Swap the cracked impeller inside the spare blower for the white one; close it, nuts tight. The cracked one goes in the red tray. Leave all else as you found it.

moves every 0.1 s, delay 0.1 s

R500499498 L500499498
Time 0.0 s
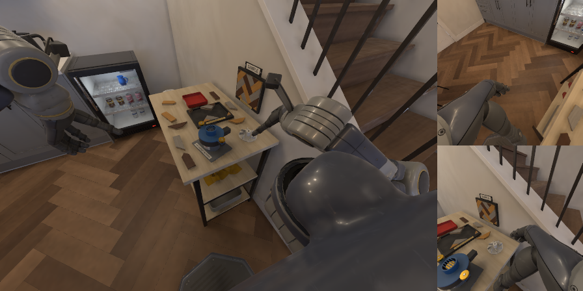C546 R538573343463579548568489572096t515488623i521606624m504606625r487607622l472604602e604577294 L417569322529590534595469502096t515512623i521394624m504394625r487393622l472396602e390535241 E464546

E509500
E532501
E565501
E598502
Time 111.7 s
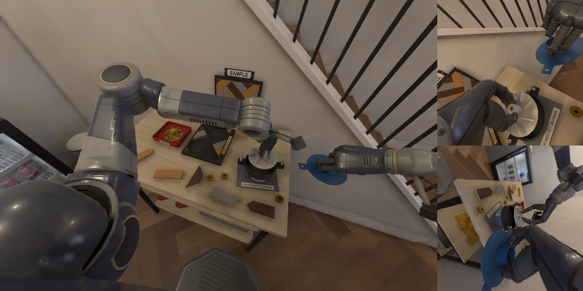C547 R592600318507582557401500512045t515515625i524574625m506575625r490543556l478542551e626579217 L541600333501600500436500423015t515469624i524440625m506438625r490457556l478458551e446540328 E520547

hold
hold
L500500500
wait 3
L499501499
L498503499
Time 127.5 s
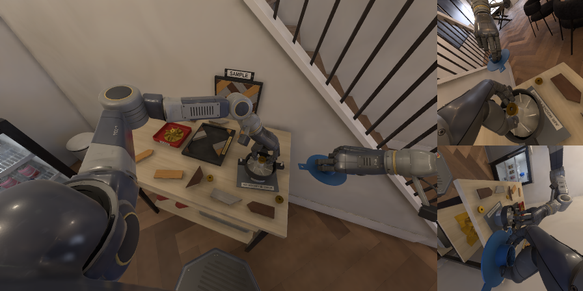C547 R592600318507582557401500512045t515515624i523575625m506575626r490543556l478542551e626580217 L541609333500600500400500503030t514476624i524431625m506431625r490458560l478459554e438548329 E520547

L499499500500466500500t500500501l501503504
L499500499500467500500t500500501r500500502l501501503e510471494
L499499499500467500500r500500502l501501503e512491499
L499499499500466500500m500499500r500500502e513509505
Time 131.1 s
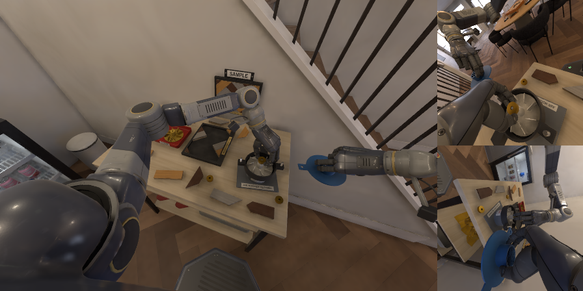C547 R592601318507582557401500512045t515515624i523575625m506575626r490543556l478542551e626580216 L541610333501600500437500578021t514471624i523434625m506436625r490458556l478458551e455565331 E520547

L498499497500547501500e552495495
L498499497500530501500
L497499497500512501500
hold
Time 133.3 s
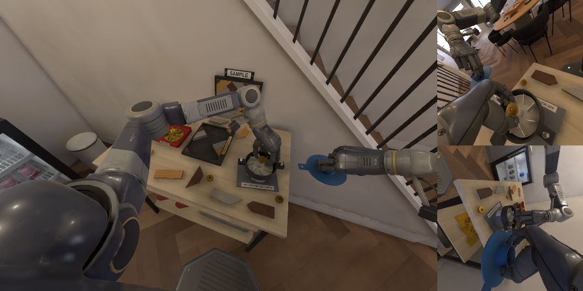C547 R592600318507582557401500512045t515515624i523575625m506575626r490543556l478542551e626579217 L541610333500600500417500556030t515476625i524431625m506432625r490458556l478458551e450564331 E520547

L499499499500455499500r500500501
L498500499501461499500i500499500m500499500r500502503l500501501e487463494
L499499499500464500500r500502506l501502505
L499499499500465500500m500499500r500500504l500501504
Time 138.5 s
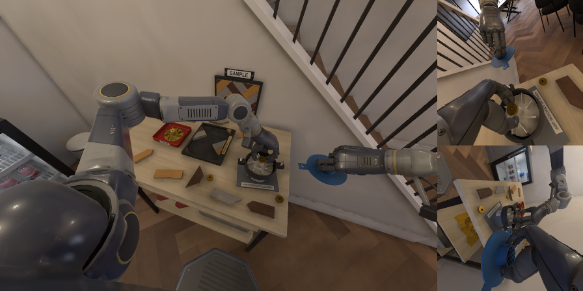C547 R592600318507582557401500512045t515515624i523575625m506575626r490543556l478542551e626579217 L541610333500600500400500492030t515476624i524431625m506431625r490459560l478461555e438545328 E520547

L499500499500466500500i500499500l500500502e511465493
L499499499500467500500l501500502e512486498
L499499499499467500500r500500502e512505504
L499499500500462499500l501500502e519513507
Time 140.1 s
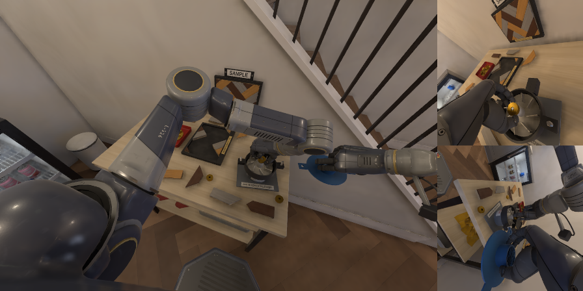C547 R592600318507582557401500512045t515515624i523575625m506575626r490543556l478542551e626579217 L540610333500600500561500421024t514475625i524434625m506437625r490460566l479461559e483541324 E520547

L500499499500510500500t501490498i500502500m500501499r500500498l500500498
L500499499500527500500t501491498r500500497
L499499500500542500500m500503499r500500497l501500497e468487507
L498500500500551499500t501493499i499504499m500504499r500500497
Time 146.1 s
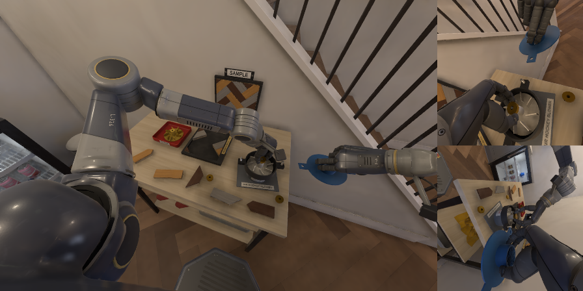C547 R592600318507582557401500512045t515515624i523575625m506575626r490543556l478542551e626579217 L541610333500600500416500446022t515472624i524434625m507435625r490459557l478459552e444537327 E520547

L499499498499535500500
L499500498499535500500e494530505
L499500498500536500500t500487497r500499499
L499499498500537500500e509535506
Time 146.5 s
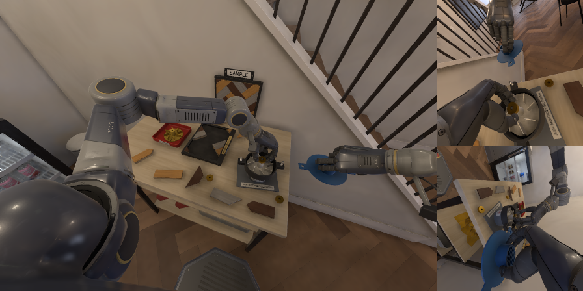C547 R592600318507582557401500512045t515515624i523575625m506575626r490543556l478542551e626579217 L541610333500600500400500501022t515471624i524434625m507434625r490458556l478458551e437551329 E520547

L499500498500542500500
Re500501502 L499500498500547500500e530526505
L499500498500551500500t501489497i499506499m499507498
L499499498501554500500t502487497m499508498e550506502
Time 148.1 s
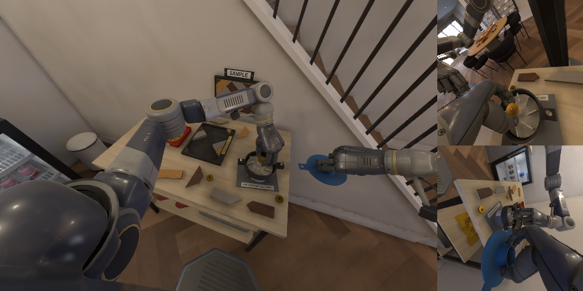C547 R592600318507582557401500512045t515515624i523575625m506575626r490543556l478542551e626579217 L541610333500600501444499583027t514476625i524434625m506433625r490458556l478458551e457562332 E520547

L498499501500446499500t500502500
L499500500500447499500t501500500i500498501m500498500r500500503l501502502e457480495
Ri498488498m501489497 L499499499500453499500t500499500r500501504l501503503e470465494
L499499499500459499500i500499500r500502507l500502506
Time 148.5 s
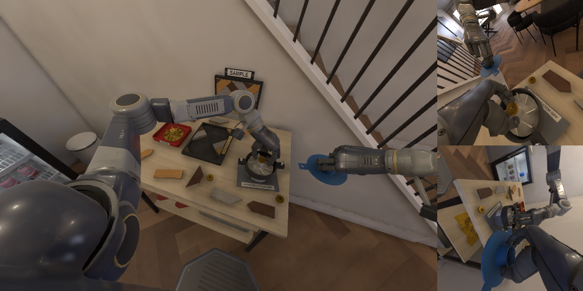C547 R592599318507582557401500512045t515515624i523575625m506575626r490543556l478542551e626579217 L541609333500600500404500529031t515477625i524431626m506431625r490458558l479460552e443558330 E520547

L499499499500462499500m501499500r500500504e495456492
L499500499500465500500r500500503l500500503
L499499499500467500500r500500502l501500502e511464492
L499499499500468500500r500500502e511484497
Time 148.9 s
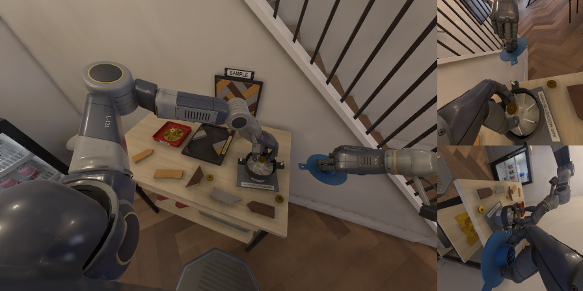C547 R592600318507582557401500512045t515515624i523574625m507575625r490543556l478542551e626580217 L541610333500600500405500469031t515477625i524431625m507430625r490459564l478461558e440536326 E520547

L499500499500466500500r500500502l501500502e513506504
L500499500500461499500r500501501l500500501e518524510
L500499500500456499500r500501501e526526511
L500499500500450500500
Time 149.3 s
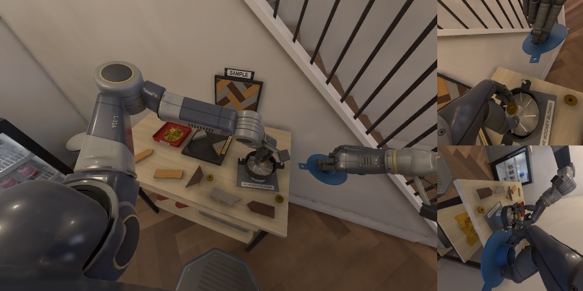C547 R592600318507582557401500512045t515515624i523574625m507575625r490543556l478542551e626580217 L541610333500600500437500422031t515476625i524430625m507430625r490460566l479461559e448542329 E520547

L500499500500447500500t500496500i500503500m500504500e552501500
L500499499501454500500t500494500i500505500m500506500
L499499499500466500500
L498500499500481500500t501500500i500505500m500506500
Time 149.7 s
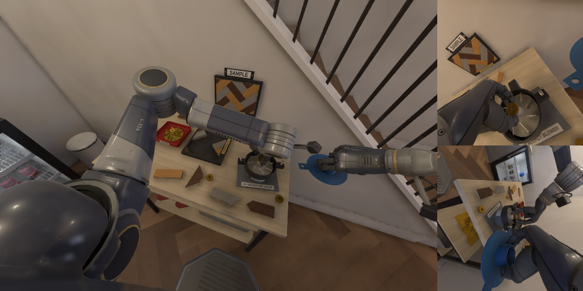C547 R592600318507582557401500512045t515515624i523574625m507575625r490543556l478542551e626579217 L541610333501600500498500400024t514474625i524434625m507434626r490460566l479461559e466543329 E520547

L498500499500493501500t502496499i500501500m500502499
Lt502488497i499503499m499504498r500500498l500499499
L499500499500501500500t503482495i499506498m499506497r500500497l501500497
L499500500500511500500t503481495i499508498m499508497r500500497l501499497e490496501
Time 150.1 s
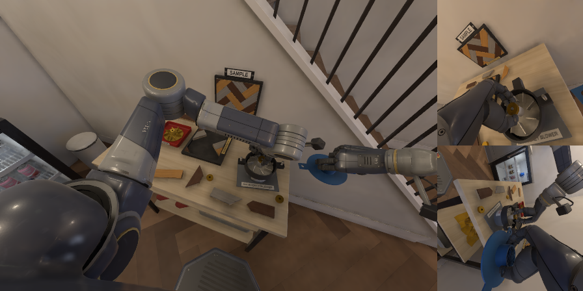C547 R592600318507582557401500512045t515515624i523574625m507575625r490543556l478542551e626579217 L541610333500600501503501400022t514472624i524435625m506435625r490460564l479461558e468544329 E520547

L498499500500524500500m500508497r500500497
L499499500500539500500i499509497r500500497l501500498e460499504
L499500500499549500500t501483495r500500497l500500498
L499500499500550500500r500500497l500500498e452503500
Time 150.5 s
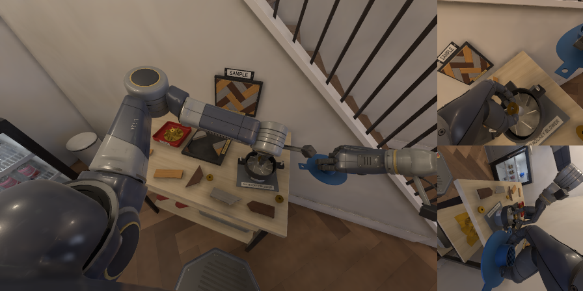C547 R592600318507582557401500512045t515515624i523574625m507575625r490543556l478542551e626580217 L541610333500600500452500412021t515471624i524435625m506436625r490460560l479460555e453543330 E520547

L499500499500546500500e461500497
L499500499500542500500r500499497l500499498
L499500499500539499500
L499499499500537499500e484520500
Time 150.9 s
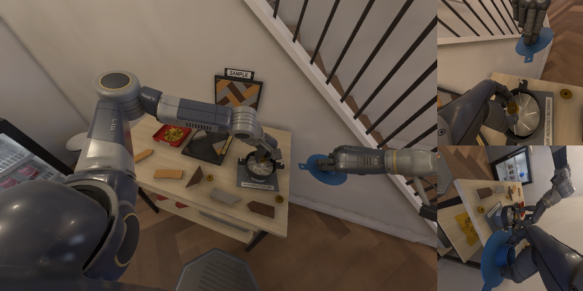C547 R592600318507582557401500512045t515515624i523574625m507575625r490543556l478542551e626580217 L541610333500600500409500459021t515471624i524435625m506436625r490459557l478459553e439547329 E520547

Rt502523496i499488497m499489497 L499499499500536500500t500483495r499499499l500499498
L499500498500537500500e499526503
L499500498500539500500
L499500498500542500500r500498499e518527505
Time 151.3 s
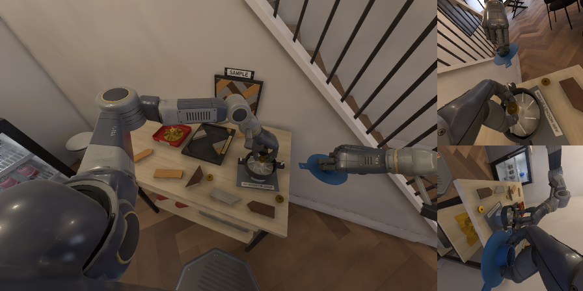C547 R592600318507582557401500512045t515515624i523574625m507575625r490543556l478542551e626579217 L541610333500600500400500505021t515471624i524435625m506436625r490458556l478458551e437554329 E520547

L499500498500547500500
L499500498501552500500
L498500498501555500500e550508502
L498499498500553500500t496483495m500505498
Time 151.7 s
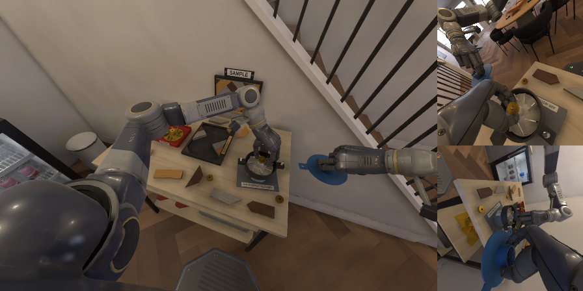C547 R592600318507582557401500512045t515515624i523574625m507575625r490543556l478542551e626580217 L541610333500600500435500576020t519471624i524434625m505438625r490457556l478458551e454565331 E520547

L497499497500544500500e549494497
L496499497501532500500t492484494i498511497
L496499497501518501500
Lt490483494i499508498m501506498
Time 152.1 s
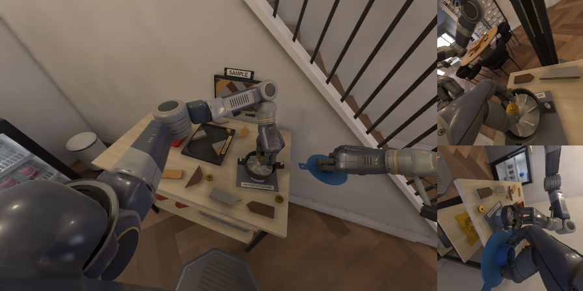C547 R592600318507582557401500512045t515515624i523574625m507575625r490543556l478542551e626579217 L540610333501600499476501597020t520471624i524436625m505437625r490457556l478458551e467563330 E520547

hold
hold
Lt493489497i499504499m501504499
Lt498497500i500501500m500501500
Lt500501500i500499500m500499500
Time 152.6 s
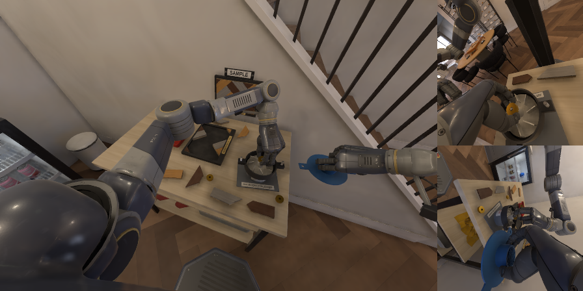C547 R592600318507582557401500512045t515515624i523574625m507575625r490543556l478542551e626580217 L541610333500600500478500598022t520472625i524436625m506436626r490457556l478458551e469563330 E520547

Lt500502500i500498500m500498500
Lt499503500i500497500m500497500
Lt498505500i500495500m500494500r500501501l500500501
Lt497505500r500502504l500501504
Lt497503500i500497500r500501503l501503504
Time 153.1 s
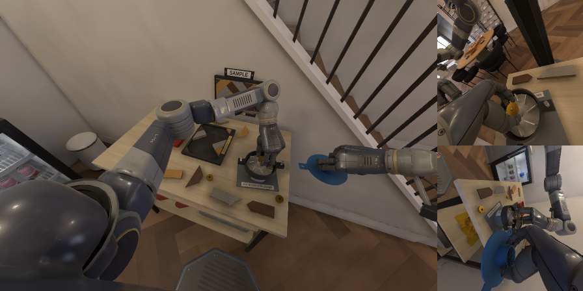C547 R592600318507582557401500512045t515515624i523574625m507575625r490543556l478542551e626580217 L541610333500600500478500598029t519476625i524432625m506432626r490457556l478458551e469563330 E520547

Lt497501500i500498500r500502506l500501504
Lr500500504l500500502
Lm501499500r500500504l501500502
Lr500500502l501500502
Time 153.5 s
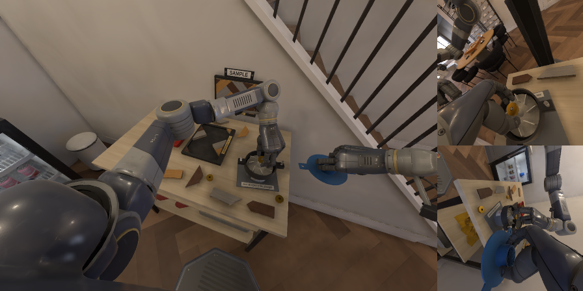C547 R592600318507582557401500512045t515515624i523574625m507575625r490543556l478542551e626580217 L541610333500600500479500598035t516479625i524429625m506429626r490459562l478460556e469563330 E520547

Lr500500502
Lr500500502l500500502
hold
L498497499t499501500i500498500m500499500r500501501
L498489499l500500501
L496482499500498500500t500501500
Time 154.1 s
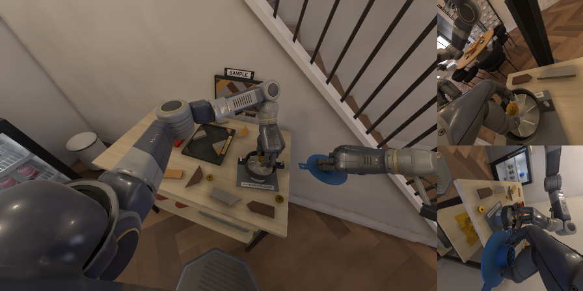C547 R592600318507582557401500512045t515515624i523574625m507575625r490543556l478542551e626579217 L541609333500600500479500598037t515479625i524427625m507427626r490459566l478460559e469562330 E520547

L489478500500491500500
L479480500500483500500e464493505
L468488500500474500500e444497504
R496499500 L461496500500468500500e430501498
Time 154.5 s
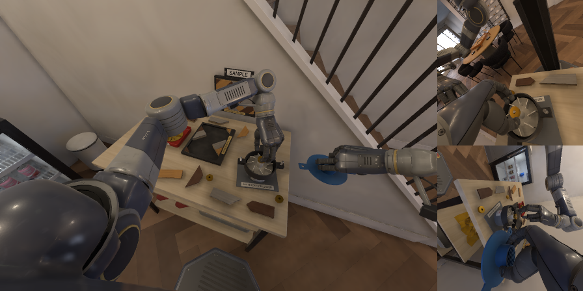C547 R592600318507582557401500512045t515515624i523574625m507575625r490543556l478542551e626580217 L536602333500600500466500594038t515480625i524427625m507427626r490460566l478460559e461560331 E520547

R489499502 L458500500500465499500e429503492
R479498505 L459500500499465500500e431503485
R467499508 L459500500499465500500e435501478
R458499511 L459500500499465500500e438499472
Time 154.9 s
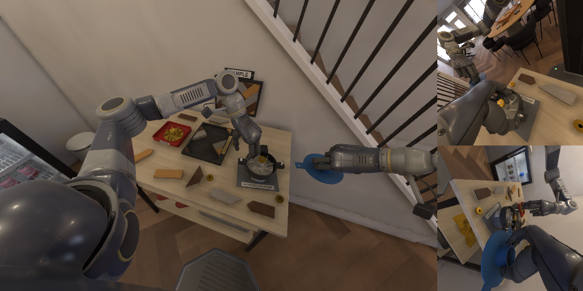C547 R588600319507582557401500512045t515515624i523574625m507575625r490543556l478542551e627579219 L520600333500600500424500565038t515480625i524427625m507427626r490460566l478460559e431560328 E520547

R454499512 L458501500500465500500e444494467
R452499512 L460501499500466500500e449492463
R452499511e498489534 L464500499500469500500e458492464
R453499511t503524496i499489498e496488536 L469500499499474500500e467492469
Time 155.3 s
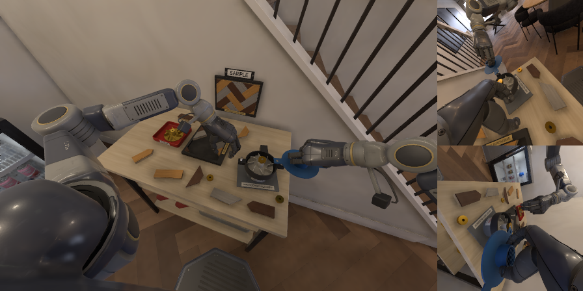C547 R569600325507582557401500512045t515515624i523574625m507575625r490543556l478542551e627575230 L502601333500600500402500518038t515480625i524427625m507427626r490460566l478460559e406558313 E520547

R454499512e492488539 L478500500499481500500
R456500511e490490538 L487500500500488500500
R464500509e490493531 L494499500
R474502506e492495522 L498499499500499501500
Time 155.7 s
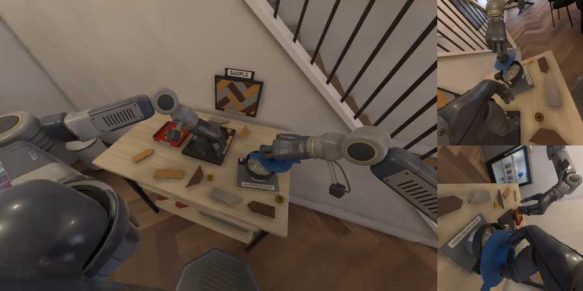C547 R547600330508582557401501512045t516515625i523575625m507575625r490543556l478542551e623569250 L492601334501600500401501487038t515480625i524427625m507427626r490460566l478460559e395555301 E520547

R487505503
R495506500t500524495
R499504499
hold
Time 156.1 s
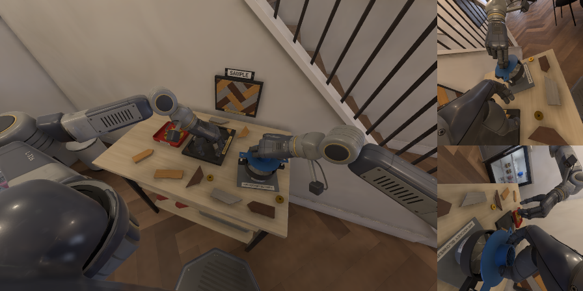C547 R541602332507582557401500513045t516515625i523575625m507575625r490543556l478542551e622570253 L492601333500600499401500487038t515480625i524427625m507427626r490460566l478460559e395555301 E520547

hold
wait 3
R501499498 L501500498
hold
hold
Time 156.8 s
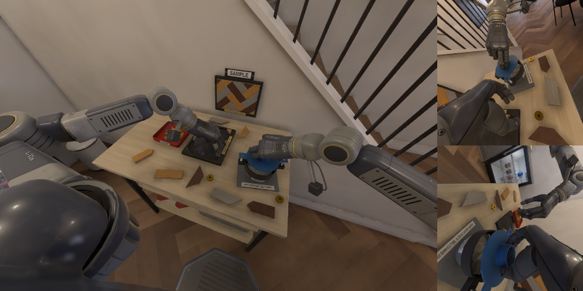C547 R541603332507582557401500512045t515515625i523574625m507575625r490543556l478542551e622570252 L492602333500600499401500487038t515480625i524427625m507427626r490460566l478460559e395555301 E520547

hold
R500500499
R500502499500501500500
R499503499
R499504498
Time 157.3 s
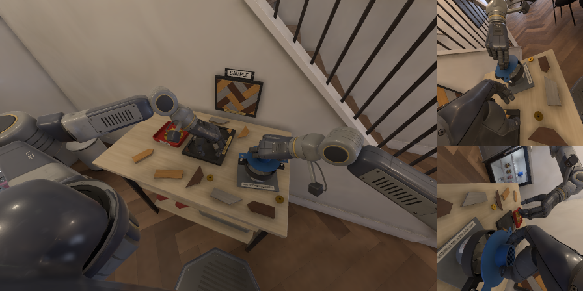C547 R541603332508582557401500513045t515515625i523574625m507575625r490543556l478542551e622570252 L492602333500600499401500487038t515480625i524427625m507427626r490460566l478460559e395555301 E520547

R500505498
R500505499
R500504499
R500504499
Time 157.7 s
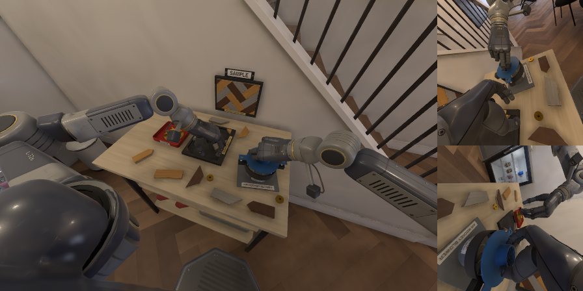C547 R541605332508582557401500513045t515515625i523574625m507575625r490543556l478542551e622571252 L492602333500600499401500487038t515480625i524427625m507427626r490460566l478460559e395555301 E520547

R500504499
hold
hold
hold
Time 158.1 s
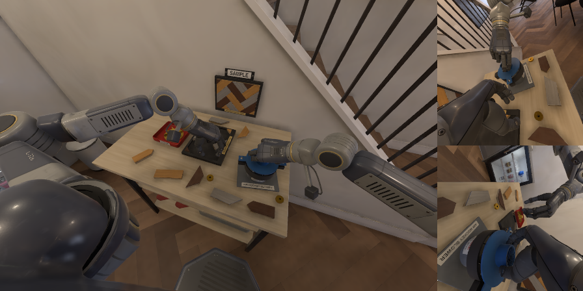C547 R541607332508582557401500513045t515515625i523574625m507575625r490543556l478542551e621573252 L492602333500600499401500487038t515480625i524427625m507427626r490460566l478460559e395555301 E520547

R500502499
R500505499
R500506499
R500505499t501518498i500492499m499492498
Rt500506500i500497500m500497500
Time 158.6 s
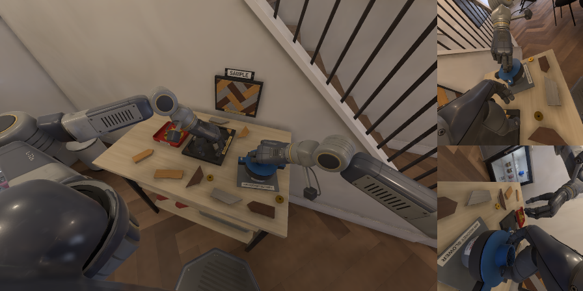C547 R541609332508582557401500513045t515515625i523575625m506575625r490543556l478542551e621574252 L492602333500600499401500487038t515480625i524427625m507427626r490460566l478460559e395555301 E520547

Rt500499500i500501500m500501500
Rt500498500i499502500m500502500
Rt500497500i500503500m500503500
Rt500496500i500504500m500504500
Rt500493500i500509500m500509500r500498503l500499504
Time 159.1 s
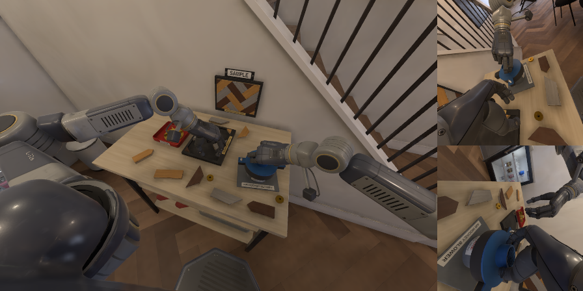C547 R541610332508582557401500513051t515512625i523578625m506578626r490543556l478542551e621574252 L492602333500600499401500487038t515480625i524427625m507427626r490460566l478460559e395555301 E520547

Rt500496500r500499503l500499503
Ri500505500r500498506l501498506
R500499498r500499504l500499503 L500499498
R500493494l500500503 L500500495500496500500
